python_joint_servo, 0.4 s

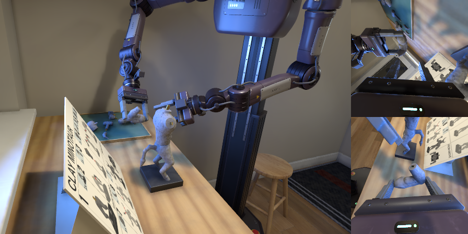R joints 40 72 -92 97 -9 11 25, 413 -251 136, 36 58 -73, 93 -27 24, 83. L joints -12 1 -29 88 -27 -13 37, 406 -142 175, 47 -79 -38, 44 59 -68, 51. Torso joints 945. Base. Camera 1006 368 474, -76 -55 -36, -61 79 8
right.servo_j([0.693, 1.261, -1.603, 1.698, -0.159, 0.193, 0.438])
right.gripper.move(0.083)
left.servo_j([-0.202, 0.025, -0.503, 1.542, -0.470, -0.233, 0.646])
left.gripper.move(0.051)
torso.move(0.945)
base.move(0.000, 0.000, 0.000)

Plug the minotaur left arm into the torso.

right.servo_j([0.711, 1.224, -1.572, 1.668, -0.195, 0.268, 0.505])
right.gripper.move(0.074)
left.servo_j([-0.118, -0.125, -0.566, 1.374, -0.352, -0.303, 0.624])
